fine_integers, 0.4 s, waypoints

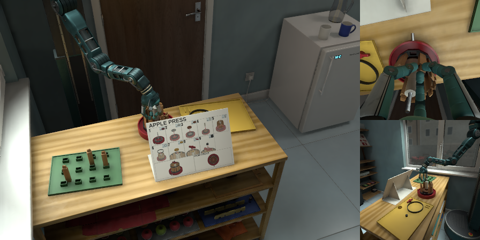R 535 292 151, 0 0 -100, -70 -71 0, 11, tips 0 -14 152, 12 7 152, -12 7 152. Base. Camera 1909 -59 1344, -71 26 -65, 35 94 -1
53494,29244,15050,-29047,11889,-14,1124,0,-1400,15226,1191,688,15187,-1213,700,15178,0,0,0

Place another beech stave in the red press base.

54601,22644,18777,-29108,12660,-243,1638,0,-1598,15245,1449,806,15206,-1417,845,15193,-1,0,-4
